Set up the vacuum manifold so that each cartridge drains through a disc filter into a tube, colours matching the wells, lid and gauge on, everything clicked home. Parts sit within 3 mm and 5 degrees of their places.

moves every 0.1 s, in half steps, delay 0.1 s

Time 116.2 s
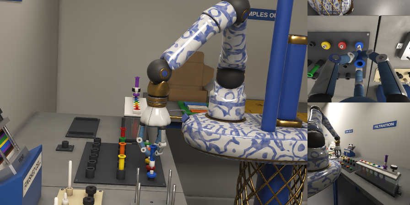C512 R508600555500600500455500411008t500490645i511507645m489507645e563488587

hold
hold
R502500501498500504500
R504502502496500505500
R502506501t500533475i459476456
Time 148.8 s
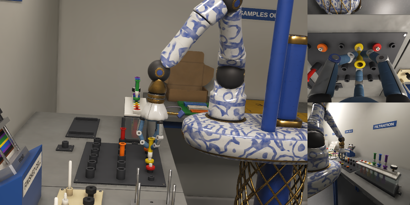C512 R506603586497600498455497411008t500490644i511506645m490507645e559480599

R500426506501502498500
R495424533503508499500
R488436560503512499500e519470547
R484450584501514498500e508474549
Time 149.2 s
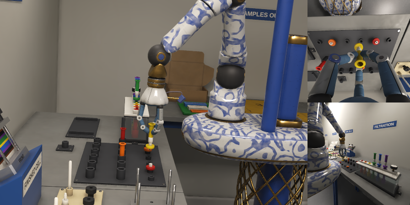C512 R505589593498600498451497413008t500490644i512506645m490508645e565473609

R482462599501516498500
R482468605503516497500
R481468607503516497500
R481468607503516499500
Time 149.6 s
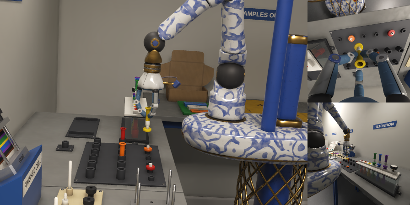C512 R501581617499600499440499420008t500490644i512506645m490508645e564468621

R481470607503516499500
R482470605503516499500e494494530
R480468604503516499500e493498523
R481468607503516499500e488500519
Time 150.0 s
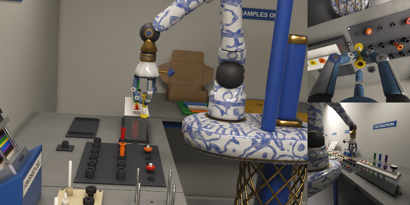C512 R497575637500600499432499427008t500490644i512506645m490508645e563466629

R480468609503516499500e482502512
R481470607502516501500e472504504
R482470605502516501500
R480470604503516499500m539475458
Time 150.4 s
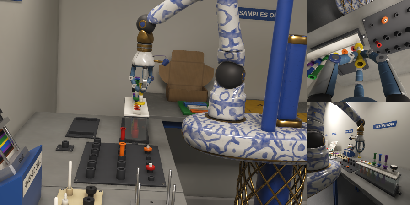C512 R493568659500600499424499435008t500490644i512506645m490508645e558467631

R481474603501516498500
R482486594500514500500
R486500581502512501500e442522504
R492518551502508501500e453520498
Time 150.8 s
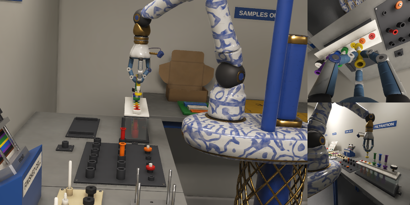C512 R489565680500600499417500444008t500490644i511506645m489507645e546470632

R496530520502506501500
R500524506
R501514503
hold
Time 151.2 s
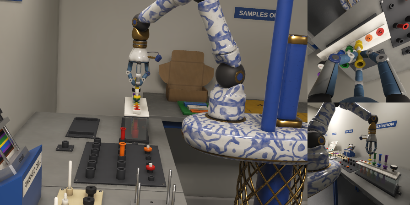C512 R488570683500600500416500446008t500490644i511506645m489507645e541473632

R501502498
hold
R500500500
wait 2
R502502501498500504500
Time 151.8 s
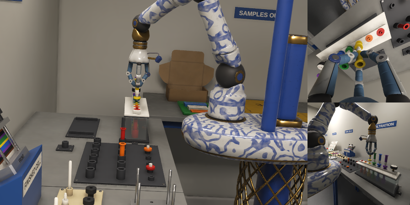C512 R488570683500600500416500446008t500490644i511506645m489507645e541473632

R504504502495500507500
R504506502
R502508501
R498510499
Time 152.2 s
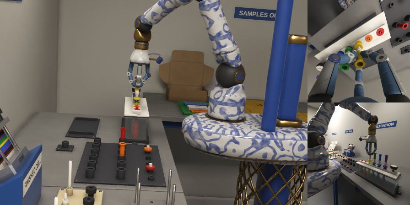C512 R489571683497600498416496446008t500490644i511506645m489507645e542472633

R500512500
R500514500499500502500
R500514500
R500518500
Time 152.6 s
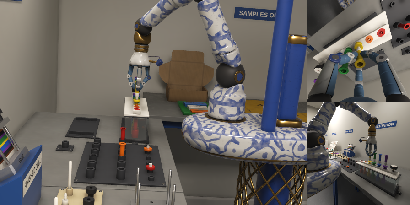C512 R489573683496600498416496446008t500490644i511506645m490507645e541472634

R498524499
R499528497
R501530498
hold
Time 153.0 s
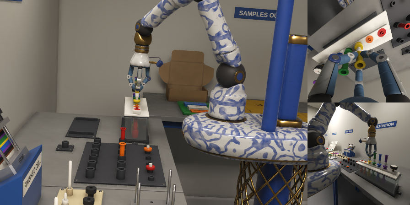C512 R489574683496600498416495446008t500490644i511507645m490507645e541472634

R498528499
hold
hold
R498510499t500518489i476486483m524485483
R498494499t500499500i499500500m501500500
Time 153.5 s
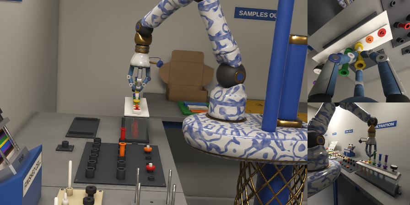C512 R489574683496600498416495446008t500490644i511507645m490507645e541472634

R498494499i500501500m500501500
Rt500499500i500501500m499501500
Rt500500499i500500499m499500499
R500498500t500499499i501501499m499501499
Rt500493500i506503500m494503500
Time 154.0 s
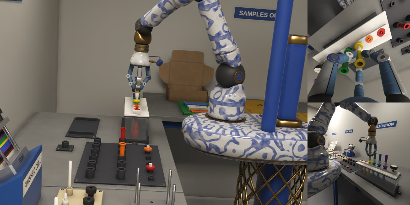C512 R489573683496600498416496446014t500486645i514508646m487509646e542472634

Rt500490502i507504501m493503501
Ri505503501
hold
hold
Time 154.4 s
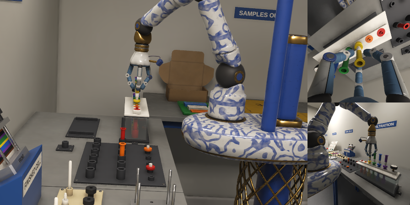C512 R489573683496600498416496446030t500477646i520511646m481511646e542472634

hold
R500482500t500497500i503502500m497502500
R499462497e517492496
R499448493501498498500
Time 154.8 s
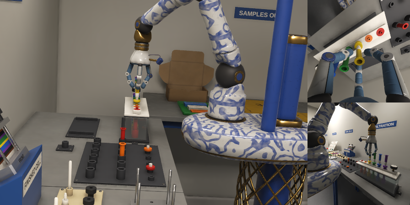C512 R489569683496600498416496446034t500474646i522513646m479513646e544471634

R498448484501496498500
R497468460501492498500
R496494431501490498500
R492516410501488498500
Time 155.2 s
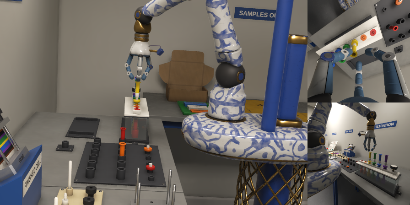C512 R488562674498600498419497441037t500474646i523513646m478513646e551468633

R491530403501486498500e514502471
R493536402501484498500e507506464
R493538402501484498500e504506465
R493538402501486498500
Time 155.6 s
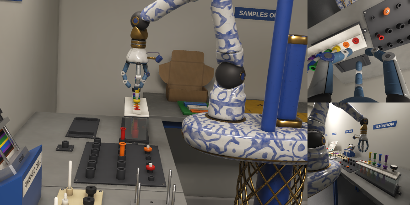C512 R487570650499600500427499432037t500474646i523513646m478513646e554469626

R492538401501486498500
R492536399500486500500
R492536399498486499500
R493538402498484499500e492520453
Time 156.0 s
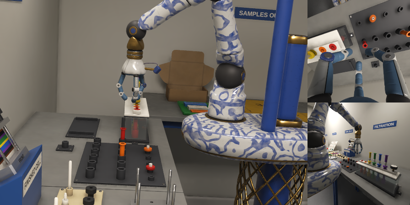C512 R486577631500600501433501426037t500474646i523513646m478513646e552472618

R491538403497484501500e493524449
R493536402499486502500
R493536402499486502500
R493538402498486499500
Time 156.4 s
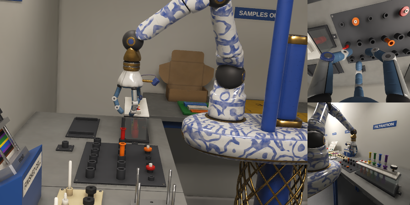C512 R484585610500600501442501419037t500474646i523513646m478513646e551477607

R491538403498486499500
R492542406497486501500e488536452
R494548411497486501500e488540452
R495558435497488501500e482540460
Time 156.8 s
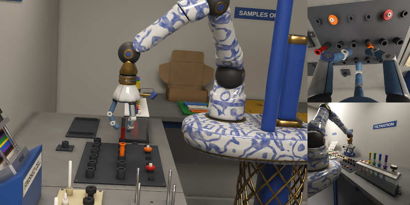C512 R483595590500600501451501413037t500474646i523513646m478513646e548485596

R496564464497490501500
R497558486
R499546497
R499528502
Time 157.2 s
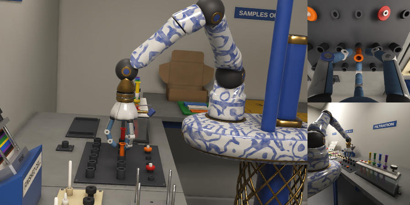C512 R482607585500600500455500411037t500474646i523513646m478513646e543492591

R499512502500500500500
R500504500
R500502500
hold
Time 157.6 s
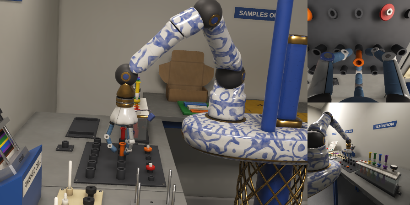C512 R482609584500600500455500411037t500474646i523513646m478513646e542493591

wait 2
Rt500505500i496497500m504497500
R499500502t500511500i491495500m509494500
Rt500511500i490494500m510494500
Rt500511500i490494500m510494500
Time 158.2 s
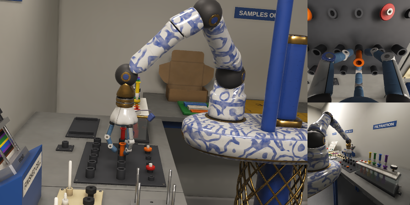C512 R482609585500600500455500411024t500481647i518510647m482510647e542493591

Rt500505498i493496497m507496497
Rt500501500i499499500m501499500
Rt500508496i490494494m510494494
Rt500516491i480489487m520489487
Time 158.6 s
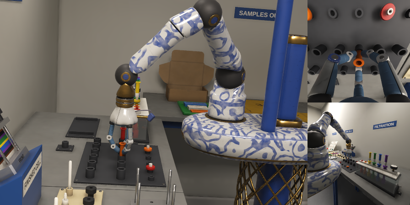C512 R482609585500600500455500411012t500486646i512507646m488507646e542493591

Rt500523486i472484479m528484479
Rm527485480
Rt500521488
hold
R500496500t500524484i470482475m531483475
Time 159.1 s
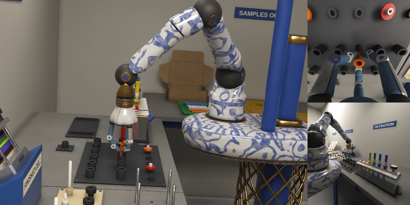C512 R482609585500600500455500411009t500488645i511507645m489506645e542493591

R500480500t500533475i461477460m539478460
R500462500t500534474i460477458m540477458
R499442502t500534473m540477457
R502432505e529468519
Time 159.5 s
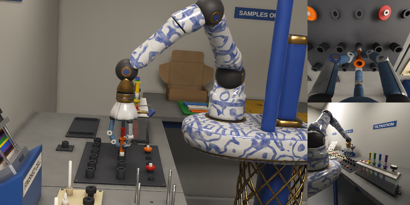C512 R482602585500600500455500411008t500489645i511507645m489506645e545489593

R517440522e534464523
R532456544
R544476566
R555490580
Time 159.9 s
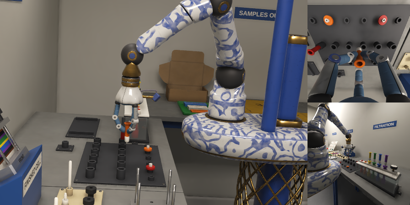C512 R488592594500600500455500411008t500489645i511507645m489507645e552480601

R559498586
R559502588
R555514580t500532475i460476457e517476542
R548524568e506486526
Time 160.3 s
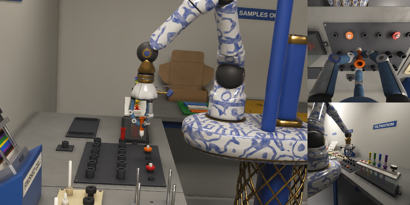C512 R500593612500600499455499411008t500489645i511507645m489507645e557473612

R531534541e490500504
R512536518
R502526505
R499512502
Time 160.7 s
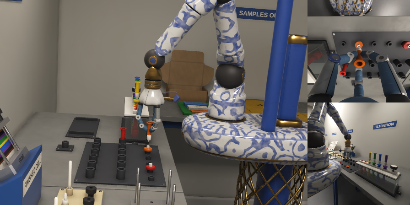C512 R504600617500600500455500411008t500489645i511507645m489507645e554473612

R500504500
R500502500
R500502500
hold
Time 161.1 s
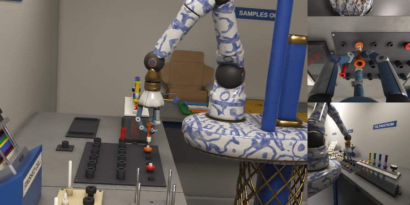C512 R504600617500600500455500411008t500489645i511507645m489507645e553474612

hold
hold
R500500500498500504500
R502502501498500506500
R502506501496500505500
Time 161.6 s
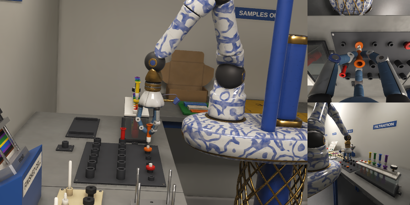C512 R504601617498600499455498411008t500489645i511507645m489507645e554473613

R500510500
R499512502500500500500
R500512500
R500514500
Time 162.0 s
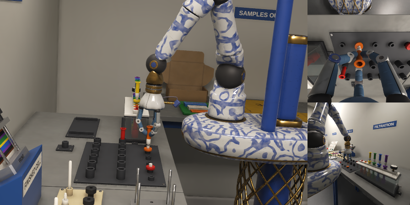C512 R504603617497600498455497411008t500489645i511507645m489507645e552474613

R500518500
R500522500
R500526500
R502528501
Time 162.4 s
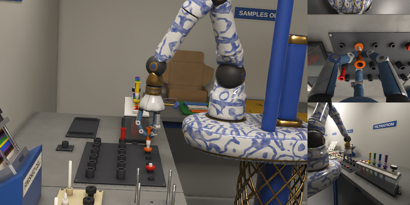C512 R504605617497600498455497411008t500490644i511507645m490507645e550475612

R503524499
R501524498
hold
Rt500532475i461476459
hold
R501522498
R501506498
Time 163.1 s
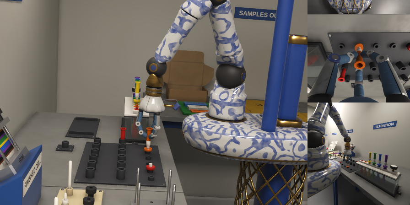C512 R504605617497600498455497411008t500490644i511507644m490507645e550475612

R500484500
R500454500501502498500
R497424507501506498500e556470528
R492418529503512499500e551470539
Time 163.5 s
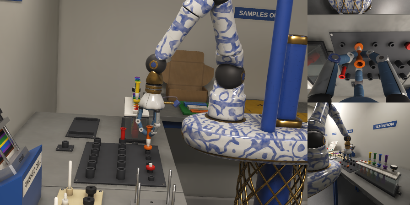C512 R504598617498600498454497411008t500489644i511507645m490507645e557471616

R486424555503518499500e536474550
R479434576501522498500e520480552
R476444588501524498500e507488544
R475448591503524499500e501494533
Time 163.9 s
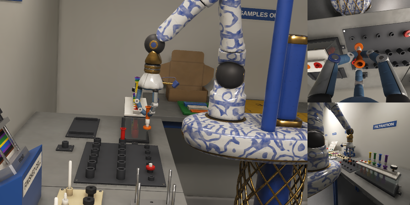C512 R500582632498600499441498420008t500489644i511507645m490507645e562467627

R476450594503524497500
R476450594502524496500
R474450593501524498500
R477452592503524499500
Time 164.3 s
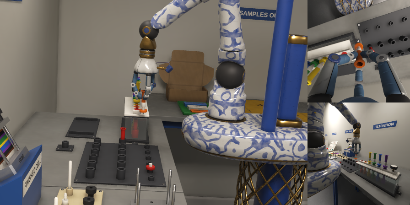C512 R495572650500600499429499430008t500489644i511507645m490507645e561466632

R477458592503524499500
R477476581502520501500e454514485
R481496566500516500500
R489516541502512501500
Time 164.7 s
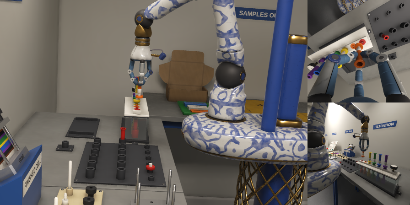C512 R490565668500600500419500442008t500489644i511507645m490507645e552469630

R497530518502506501500
R500524504
R500514500
R500506500500500500500
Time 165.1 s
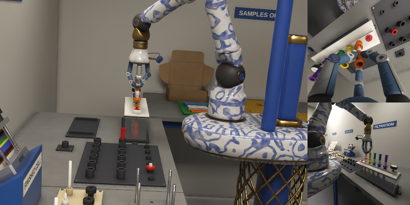C512 R489570672500600500416500445008t500489644i511507645m490507645e548470629

hold
hold
Ri460477457
hold
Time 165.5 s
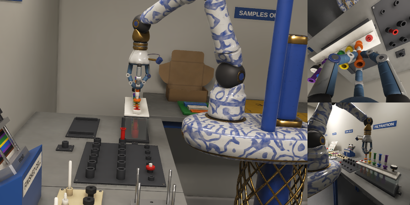C512 R489570672500600500416500445008t500489644i511507645m490507645e547470629

hold
R503502499498500504500
R505504498500500506500
R503506499
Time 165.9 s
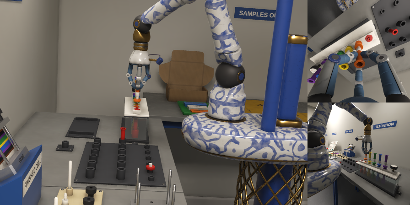C512 R490571671498600500416498445008t500489644i511507645m489507645e549469630

R500508500499500502500
R499512502
R502512501
R500514500
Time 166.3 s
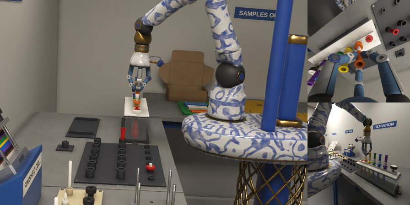C512 R490573671497600499416497445008t500489644i511507645m489507645e548470630

R500514500
R500518500
R501524498
R501526498
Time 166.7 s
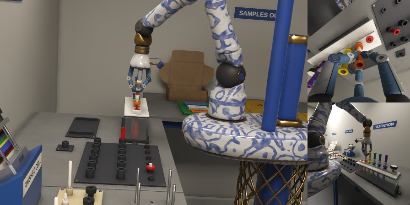C512 R490574672496600499416496445008t500490644i510507644m489507645e547470630

R499530497i461476459
hold
hold
R499510497t500525483i468480472m533481472
R501494498t500509495i487492493m513492493e504502495
